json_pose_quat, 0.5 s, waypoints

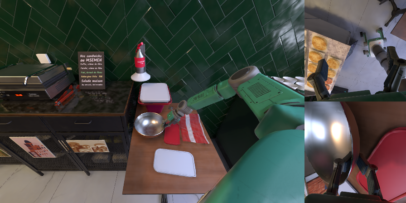R 515 -444 802, 34 50 -80, -44 -66 -61, 3. L 455 276 1216, 0 0 -100, 0 -100 0, 116. Base. Head -36 36. Camera 114 -54 1428, 65 -47 -59, -59 -81 0
{"right": {"position": [0.515, -0.444, 0.802], "rotation": [0.304, -0.907, 0.275, -0.098], "gripper": 0.003}, "left": {"position": [0.455, 0.276, 1.216], "rotation": [0.000, -1.000, 0.000, 0.001], "gripper": 0.116}, "base": [0.000, 0.000, 0.000], "head": [-0.627, 0.628]}

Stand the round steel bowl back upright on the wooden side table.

{"right": {"position": [0.515, -0.444, 0.800], "rotation": [0.302, -0.909, 0.270, -0.097], "gripper": 0.046}, "left": {"position": [0.456, 0.277, 1.216]}}
